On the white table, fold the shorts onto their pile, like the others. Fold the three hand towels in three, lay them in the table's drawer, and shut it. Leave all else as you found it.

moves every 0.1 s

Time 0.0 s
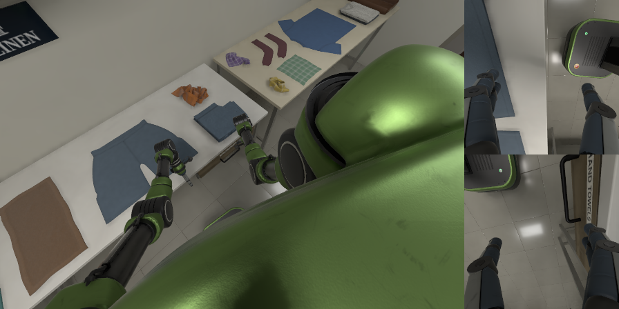C565 R528732367500600500442500581126t500425646i512574647m488574647e537647302 L436726324500600500558500419126t500575645i512426647m488426647e443636260 E465565

R500499499 L500499499
E509498
E532492
E565484
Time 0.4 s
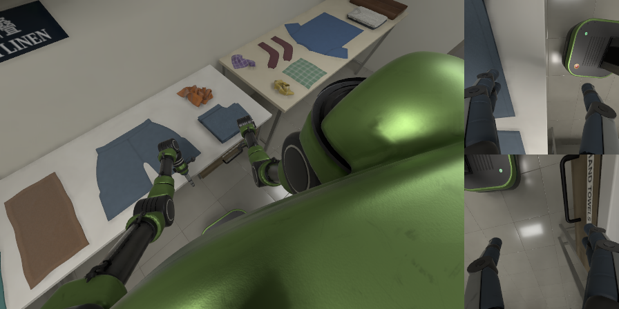C564 R536732365500600500447500585126t500425646i512574647m488574647e541647299 L442726328500600500553500415126t500575645i512426647m488426647e445636264 E468564

E599476
E626469
E643465
E645465
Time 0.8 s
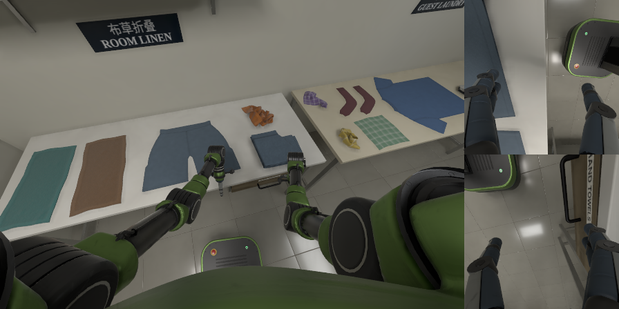C557 R597734330500600500496500600126t500425646i512574647m488574647e569649271 L497728344500600500504500400126t500575645i512426647m488426647e468639287 E498557

E633468
E608474
E573482
hold
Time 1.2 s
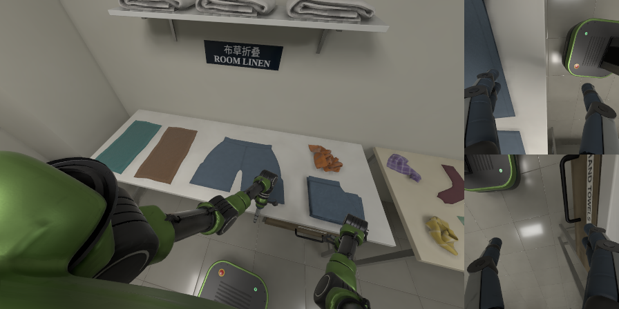C551 R631736280500600500539500592126t500425646i512574647m488574647e580652238 L546730336500600500461500408126t500575645i512426647m488426647e496641296 E523550

hold
hold
hold
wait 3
R498497499500502499500 L499497500500499499500
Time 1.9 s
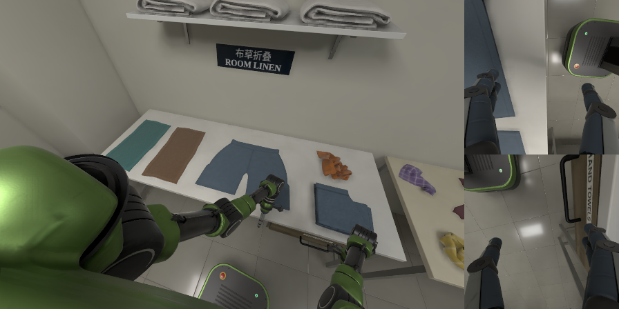C550 R633737276500600500542500591126t500425646i512574647m488574647e581652235 L550731334500600500458500409126t500575645i512426647m488426647e498641296 E525550

R498496499499504499500t500501500 L500495500499498499500t500499500i500501500m500501500
R498496499499505499500t500505502i500496501m500496501 L501491502499497499500t500495502i500504502m500504502
Rt500501500i500499500m500499500 L502488503498496498500t500499500i500501500m500501500
R499498500t500506502i500496502m500496502 L502489503t500494502i500504501m500504501
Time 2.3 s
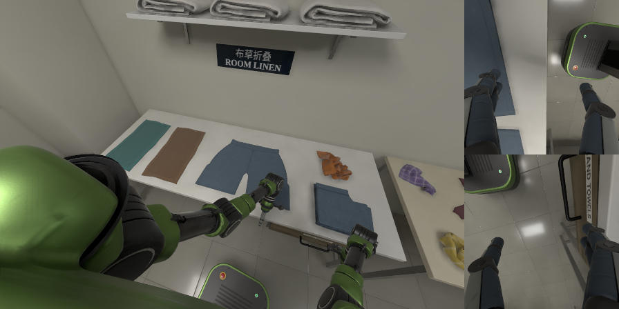C550 R632736275501600499546501589126t500428646i512572647m488572647e581652235 L551728335501600499461499408126t500572646i512428647m488428647e497641297 E525550

Rt500498499i500501499m500501499 L500493502499497499500t500490503i500508502m500508502
Rt500498499 Lt500502499i500499499m500499499
Lt500505498
L499499499
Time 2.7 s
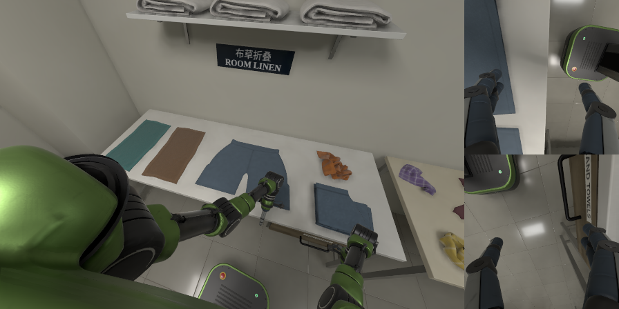C550 R633736275501600499546501589126t500427646i512572646m488572646e581652235 L551727335502600498463499407125t500572646i512429647m488429647e497641297 E525550

L499499499
hold
hold
L498499499
R498499499
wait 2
